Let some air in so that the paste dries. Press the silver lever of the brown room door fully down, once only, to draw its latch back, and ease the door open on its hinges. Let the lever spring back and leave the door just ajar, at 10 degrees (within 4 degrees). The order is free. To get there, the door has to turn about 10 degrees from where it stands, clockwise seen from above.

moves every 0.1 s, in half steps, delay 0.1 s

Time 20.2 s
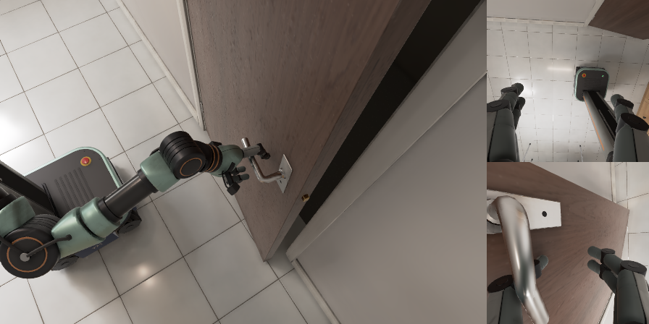C566 R509700335562574524432567470060t500461646i512538647m488538647e406669279 L334660481500600500553500415126t500575645i512426647m488426647e256587487

R491492498
hold
R496496499
hold
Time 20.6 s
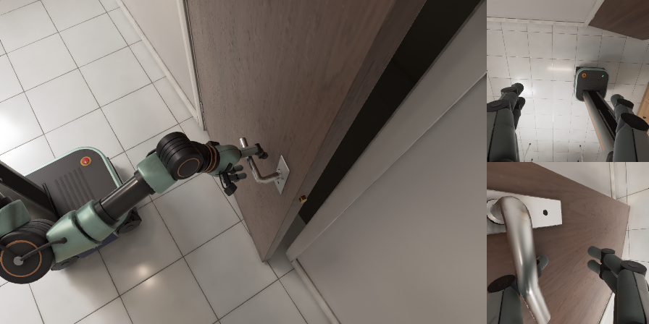C566 R508699335562574525431567472060t500461646i512538647m488538647e406667278 L334660481500600500553500415126t500575645i512426647m488426647e256587487

R498498499
hold
R498496499t500496500i500504500m500504500
R487484497t500487500i500512500m500512500
R473470499t500480500i500520500m500520500
R458452505497498503500t500475500i500525500m500525500
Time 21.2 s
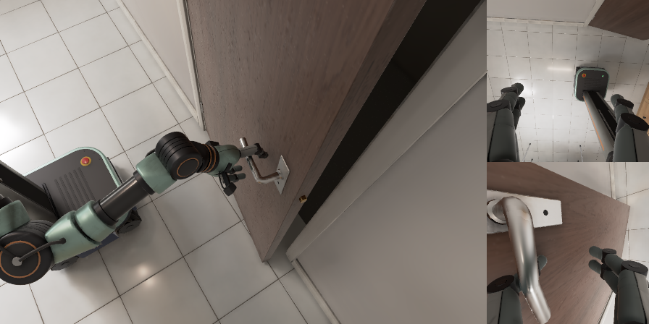C566 R508698335562574525431567472068t500457646i512542647m488542647e406665276 L334660481500600500553500415126t500575645i512426647m488426647e256587487

R445436513494498508500t500476500i500522500m500522500
R433424522491498513500t500483500i500515500m500515500
R425422530488496516500i500509499m500509499
R421430531484496517500t500497499
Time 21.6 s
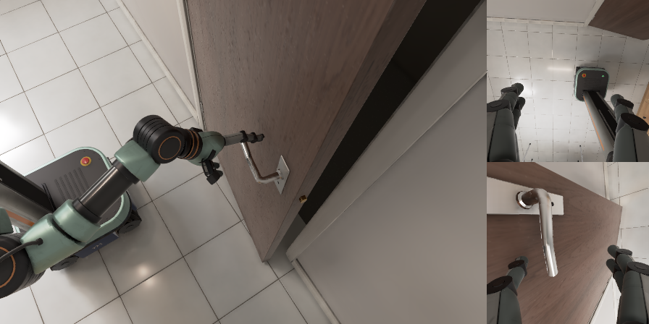C566 R497687337558578523429563469126t500427646i512570647m488570647e406650269 L334660481500600500553500415126t500575645i512426647m488426647e256587487

R420440527482496519500t500500499
R423450521484496519500
R432460516486496516500
R448472508489496513500
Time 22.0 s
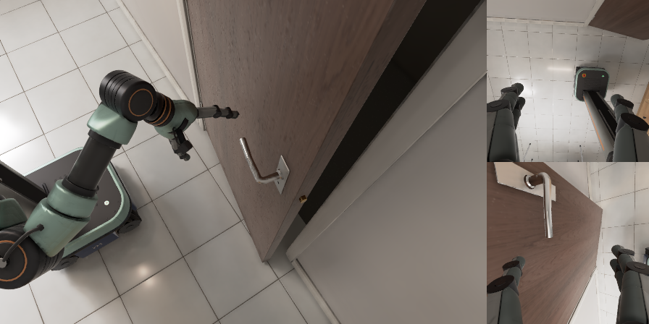C566 R481674343548587515423549460126t500425645i512574647m488574647e411655275 L334660482500600500553500415126t500575645i512426647m488426647e256586487

R464482505494498508500
R480490501
R492496500499500502500
hold
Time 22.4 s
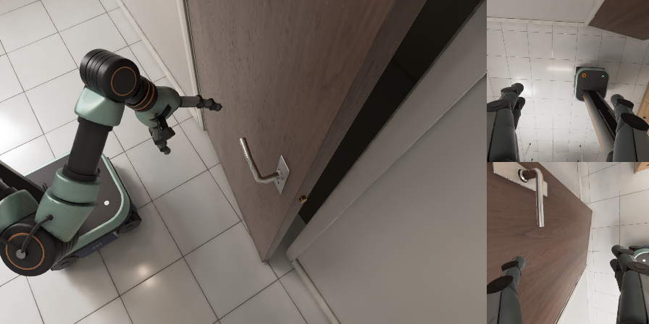C566 R473670345542590511420542457126t500425645i512574647m488574647e413659280 L334660482500600500553500415126t500575645i512426647m488426647e256587487

hold
hold
hold
hold
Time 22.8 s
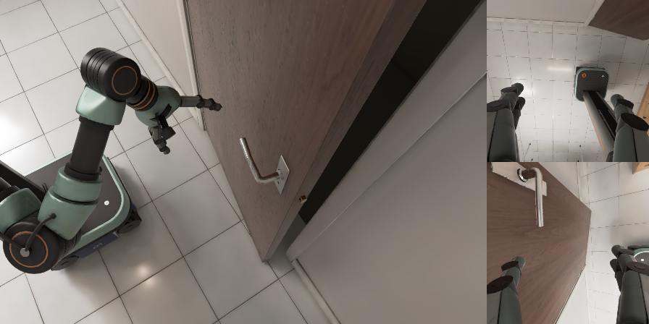C566 R473670345541590510420541456126t500425645i512574647m488574647e414660282 L334660481500600500553500415126t500575645i512426647m488426647e256587487

hold
hold
hold
hold
